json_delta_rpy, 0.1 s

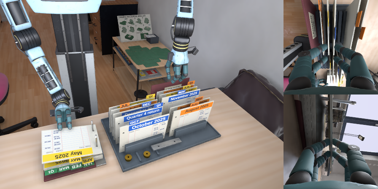R 463 -47 807, 99 12 -1, -1 13 99, 0, tips 19 -6 130, 19 8 131, -19 9 130, -19 -6 131. L 413 428 978, 0 0 -100, 98 18 0, 16, tips 18 16 131, 19 -16 131, -19 -16 131, -19 16 131. Base. Camera 1111 73 1438, -77 23 -59, 25 97 6

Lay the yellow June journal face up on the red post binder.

{"left": {"position": {"x": -4.8, "y": 17.1, "z": -7.4}, "rotation": {"roll": -0.2, "pitch": 0.0, "yaw": 0.0}}}
